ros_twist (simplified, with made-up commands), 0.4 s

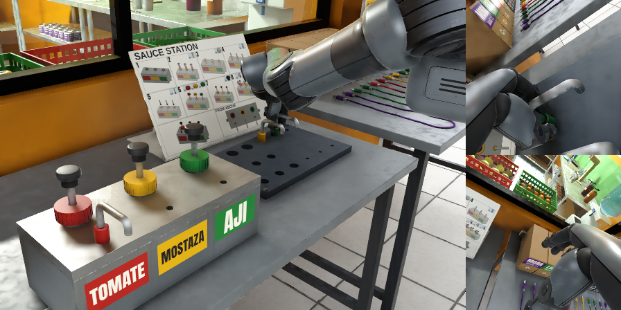R 432 -396 466, -1 0 -100, 90 -43 -1, 96, tips 17 -13 122, 29 106 123, 6 107 125, -18 107 121. L 552 -205 33, -1 0 -100, -5 100 0, 13, tips 17 -30 123, 25 -59 124, 6 -60 124, -13 -40 64. Base. Camera -67 908 543, 51 -74 -43, -82 -58 3

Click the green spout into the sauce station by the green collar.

right_twist: {linear: {x: 0.000, y: 0.000, z: 0.000}, angular: {x: 0.00, y: 0.00, z: 0.00}}
right_gripper: {position: 0.096}
right_thumb: {thumb_x: 0.000, thumb_y: 0.000, thumb_z: 0.000}
right_index: {index_x: 0.000, index_y: 0.000, index_z: 0.000}
right_middle: {middle_x: 0.000, middle_y: 0.000, middle_z: 0.000}
right_ring: {ring_x: 0.000, ring_y: 0.000, ring_z: 0.000}
left_twist: {linear: {x: -0.003, y: 0.013, z: 0.137}, angular: {x: 0.00, y: 0.00, z: 0.00}}
left_gripper: {position: 0.000}
left_thumb: {thumb_x: 0.000, thumb_y: 0.000, thumb_z: 0.000}
left_index: {index_x: 0.000, index_y: 0.002, index_z: -0.001}
left_middle: {middle_x: 0.000, middle_y: 0.002, middle_z: -0.003}
left_ring: {ring_x: 0.000, ring_y: 0.000, ring_z: -0.012}
cmd_vel: {linear: {x: 0.000, y: 0.000}, angular: {z: 0.000}}
